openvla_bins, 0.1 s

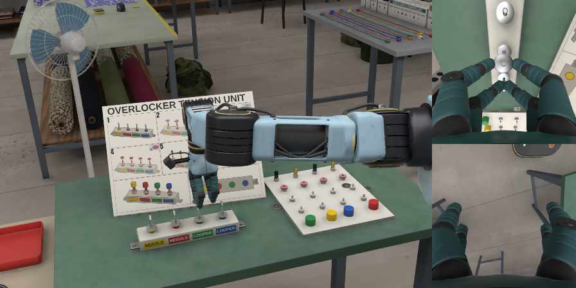R 855 -81 1221, 5 91 42, -100 4 5, 112, tips 19 -66 131, 19 66 131, -19 66 131, -19 -66 131. L -27 132 1300, 6 90 42, -26 -40 88, 21, tips 19 18 131, 19 -20 131, -19 -5 131, -19 7 131. Base. Camera 770, -5 -90 -42

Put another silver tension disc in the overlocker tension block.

128 128 128 128 128 128 255 128 128 128 128 128 128 128 128 128 128 128 128 128 129 129 128 128 128 14 128 128 128 128 128 128 128 128 128 128 128 128 128 128 128
